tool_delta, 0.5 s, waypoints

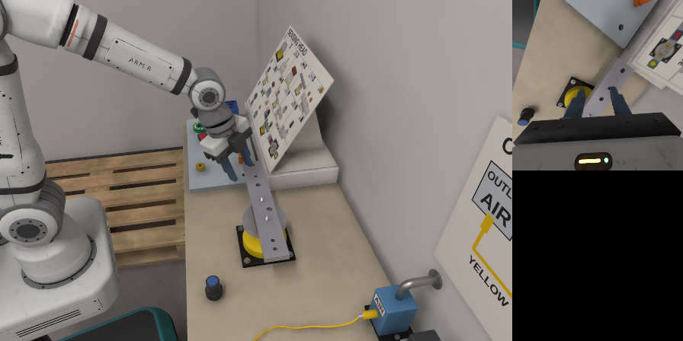R -46 536 673, 27 96 7, 65 -24 72, 44. Camera 673, -1 63 78, 100 2 0

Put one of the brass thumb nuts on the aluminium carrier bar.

R592514513493504412500
